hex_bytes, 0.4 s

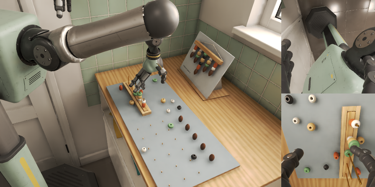R 62 599 821, 2 100 1, -90 3 -44, 87, tips 0 -56 145, 23 102 129, 0 48 146, -23 103 129. L -281 247 783, -10 98 -19, 23 -17 -96, 126, tips 0 76 145, 23 -74 147, 0 -74 147, -23 -74 147. Camera 728, 1 63 78, 100 -1 0

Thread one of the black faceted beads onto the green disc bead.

AFE53199F84D7F47B589B80088080380080080080074A8088008008008007FB7FF800800801000800800800800800800800800800800800800
